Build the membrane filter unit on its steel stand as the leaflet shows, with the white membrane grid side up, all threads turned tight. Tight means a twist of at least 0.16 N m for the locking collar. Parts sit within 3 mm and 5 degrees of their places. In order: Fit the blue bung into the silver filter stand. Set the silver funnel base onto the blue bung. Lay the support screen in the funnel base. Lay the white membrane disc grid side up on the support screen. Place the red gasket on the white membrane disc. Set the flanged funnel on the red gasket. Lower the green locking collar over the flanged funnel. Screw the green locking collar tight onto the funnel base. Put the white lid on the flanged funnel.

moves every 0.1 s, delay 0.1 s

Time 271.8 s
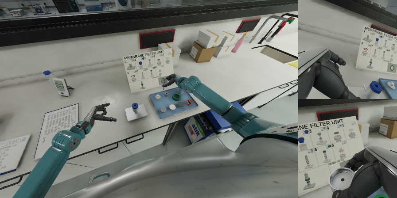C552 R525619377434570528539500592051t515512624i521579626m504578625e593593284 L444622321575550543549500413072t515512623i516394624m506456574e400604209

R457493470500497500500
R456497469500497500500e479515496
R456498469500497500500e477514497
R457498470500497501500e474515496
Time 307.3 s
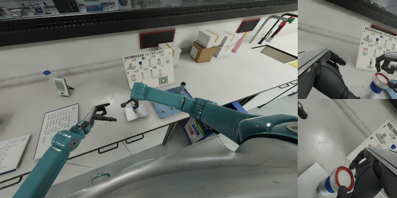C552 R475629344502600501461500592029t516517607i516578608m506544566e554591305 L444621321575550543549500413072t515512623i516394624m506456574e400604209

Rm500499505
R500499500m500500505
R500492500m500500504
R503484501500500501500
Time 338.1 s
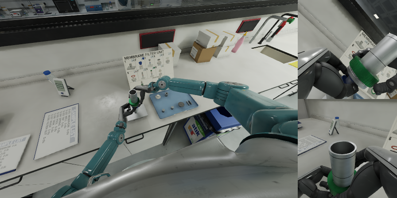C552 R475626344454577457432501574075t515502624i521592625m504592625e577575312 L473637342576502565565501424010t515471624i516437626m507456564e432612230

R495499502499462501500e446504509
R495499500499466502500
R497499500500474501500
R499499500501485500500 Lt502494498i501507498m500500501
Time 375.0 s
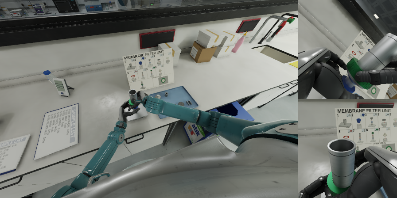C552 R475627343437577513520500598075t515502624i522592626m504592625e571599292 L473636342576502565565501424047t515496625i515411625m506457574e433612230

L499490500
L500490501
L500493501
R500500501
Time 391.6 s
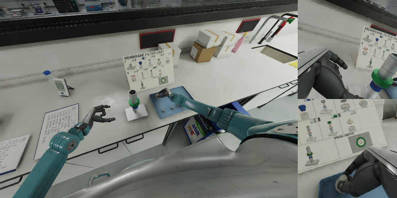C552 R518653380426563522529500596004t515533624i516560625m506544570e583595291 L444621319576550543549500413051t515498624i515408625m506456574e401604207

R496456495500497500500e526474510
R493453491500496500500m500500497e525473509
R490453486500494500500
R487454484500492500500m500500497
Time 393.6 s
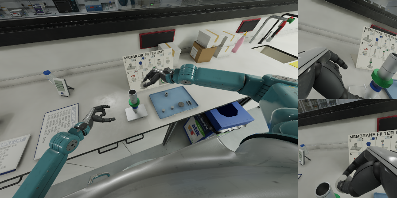C552 R492593349423562486482500598005t515533624i516560625m507545563e601562304 L444621319576550543549500413051t515498624i515408625m506456574e401604207

R484500495
R474501492
R469502490499500499500
R469505490
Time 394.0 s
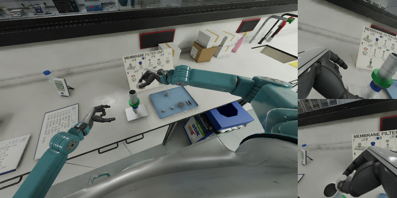C552 R484594347423562486482500598005t515533624i516560625m507545563e597565306 L444621319576550543549500413051t515498624i515408625m506456574e401604207

R474508491
R484511494
R494510498
R500509500
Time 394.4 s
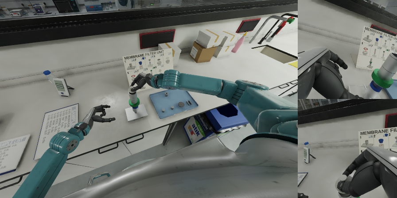C552 R475597344424563485482501598005t515533624i516560625m507545563e588572309 L444621319576550543549500413051t515498624i515408625m506456574e401604207

R501507500
R500507500
R500507500
hold
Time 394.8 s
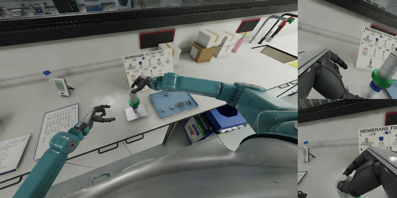C552 R475600344424563485482501598005t515533624i516560625m507545563e587573308 L444621319576550543549500413051t515498624i515408625m506456574e401604207

R500501500
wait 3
Rt501505499i501495499
Rt500501500i500499500
R500499500t500499500i500501500
Rt500499500i500501500
Rt500498500i500502500
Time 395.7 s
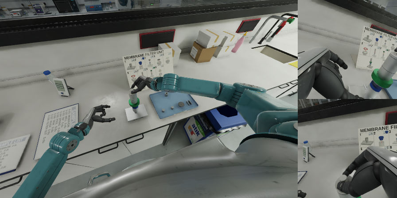C552 R475601344424563485482501598006t515532624i516561626m507545563e587574308 L444621319576550543549500413051t515498624i515408625m506456574e401604207

Rt500497500i499503500
Rt500493500i499507500m500500502
Rt500488500i500512500m500497504
Rt500484500i500516500m500499507
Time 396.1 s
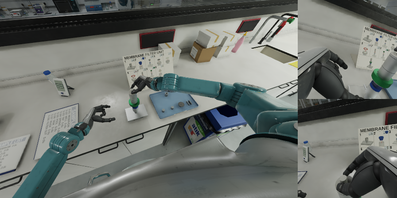C552 R475601344424563485482501598012t515528624i515565626m507545563e587574308 L444621319576550543549500413051t515498624i515408625m506456574e401604207

Rt500485500i500515500m500500506
Rm500500506
Rm500500505
hold
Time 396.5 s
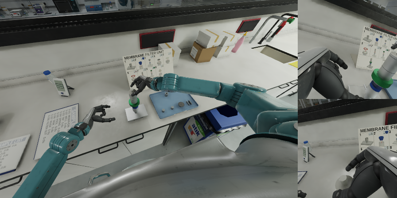C552 R475601344424563485482501598037t515511624i515582626m507543571e587574308 L444621319576550543549500413051t515498624i515408625m506456574e401604207

hold
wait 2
R501499500
R503496501
R507492502e507491501
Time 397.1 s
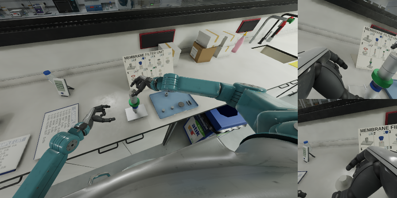C552 R475601344424563485482501598039t515510624i515584626m507543574e587574308 L444621319576550543549500413051t515498624i515408625m506456574e401604207

R515487504e514485500
R524485507e521480497
R535487512e529477491
R542491516e531475487
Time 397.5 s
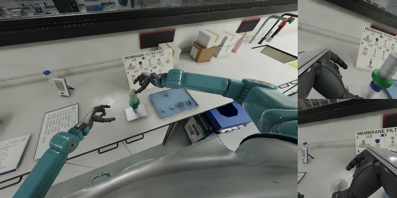C552 R482596345424563485482501598039t515510624i515584626m507543574e593568307 L444621319576550543549500413051t515498624i515408625m506456574e401604207

R543495518e529476486
R537499517e523479488
R528500513
R518500508
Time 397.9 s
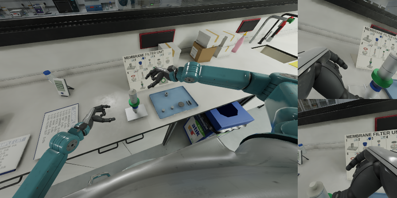C552 R500593353424563485482501598039t515510624i515584626m507543574e606557301 L444621319576550543549500413051t515498624i515408625m506456574e400604207

R508500504
R502500501
hold
hold
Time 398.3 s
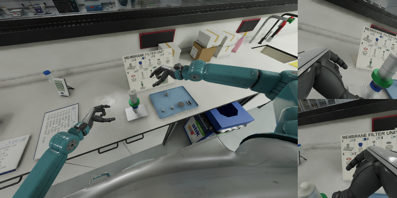C552 R503593354424563485482501598039t515510624i515584626m507543574e607555300 L444621319576550543549500413051t515498624i515408625m506456574e401604207

hold
hold
hold
hold
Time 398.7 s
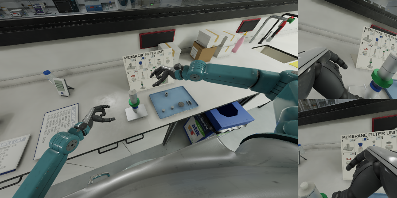C552 R503593354424563485482501598039t515510624i515584626m507543574e607556300 L444621319576550543549500413051t515498624i515408625m506456574e401604207

hold
hold
hold
hold
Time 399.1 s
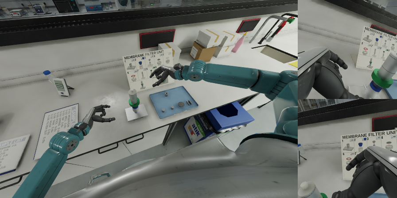C552 R503593354424563485482501598039t515510624i515584626m507543574e607556300 L444621319576550543549500413051t515498624i515408625m506456574e401604207

done
